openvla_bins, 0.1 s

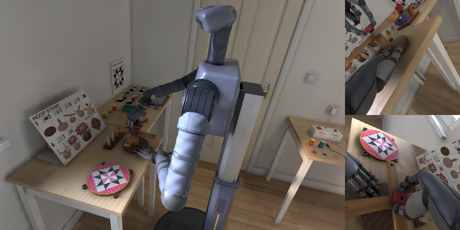R -221 87 1216, -8 88 47, -75 26 -61, 29, tips 15 22 124, 24 65 125, 6 67 126, -10 41 57, -21 41 52. L -144 277 1196, -26 70 66, 52 68 -52, 31, tips 56 -104 74, 27 -145 95, 5 -153 102, -18 -145 97, -40 -124 84. Base. Camera 1650, 8 -88 -48

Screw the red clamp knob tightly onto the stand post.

128 129 128 124 162 145 39 128 128 128 128 128 128 128 128 128 128 128 128 128 128 128 128 128 128 128 128 128 42 128 128 128 128 128 128 128 128 128 128 128 128 128 128 128 128 128 128
